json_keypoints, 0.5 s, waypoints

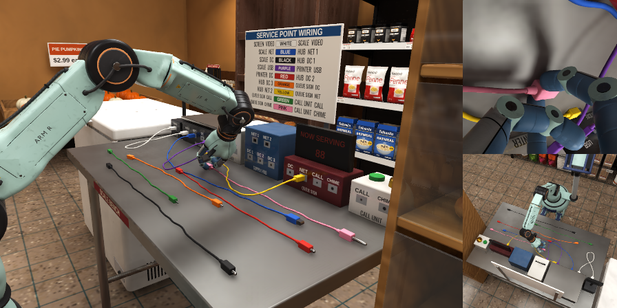R 592 133 810, 2 59 -81, 3 81 59, 20, tips 0 28 103, 12 2 142, -13 3 143. Base. Camera 31 -738 1153, 57 77 -28, 81 -59 1
{"arm": {"points": [589.3, 62.4, 907.3, 591.1, 117.1, 798.6, 592.3, 149.3, 822.2], "thumb": [0.0, 28.4, 102.7], "index": [12.0, 1.9, 142.3], "middle": [-13.1, 2.9, 142.7]}, "base": [0.0, 0.0, 0.000]}

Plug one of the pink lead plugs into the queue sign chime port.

{"arm": {"points": [587.4, 52.2, 917.2, 590.0, 112.8, 813.0, 590.9, 133.0, 827.8], "thumb": [0.0, 28.4, 100.7], "index": [-7.7, 0.0, 131.4], "middle": [6.7, 0.9, 131.8]}, "base": [0.0, 0.1, 0.000]}
